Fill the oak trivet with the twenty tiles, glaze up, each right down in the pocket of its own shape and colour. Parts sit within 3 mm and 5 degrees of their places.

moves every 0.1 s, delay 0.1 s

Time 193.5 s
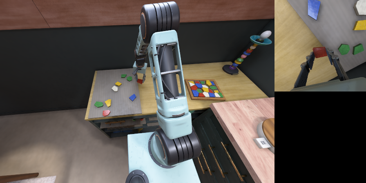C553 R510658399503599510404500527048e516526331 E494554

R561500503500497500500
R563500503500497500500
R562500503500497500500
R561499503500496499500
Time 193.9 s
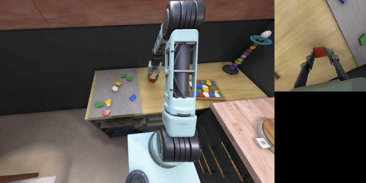C553 R537658400502599510402500522048e533525332 E494554

R562499502500496499500
R562500502500497500500
R563500503500497500500
R562500503500497500500
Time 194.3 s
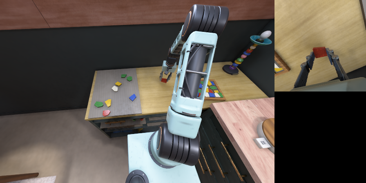C553 R565658401502600509401500516048e549528332 E494554

R562500503500496499500
R562500503501496499500
R563500503501497499500
R563500502501497500500
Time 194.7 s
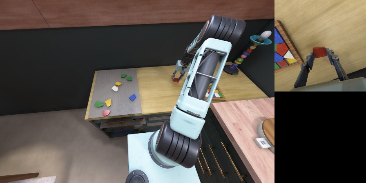C553 R592658402502600509401501510048e564535331 E494554

R562500502500496500500
R562499503500496499500
R562500503501497499500
R555501503501498499500
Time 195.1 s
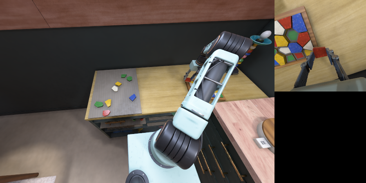C553 R619658403501600509400500505048e578547331 E494554

R547502502501498499500
R536503503500498499500
R527505502500498499500
R515506502
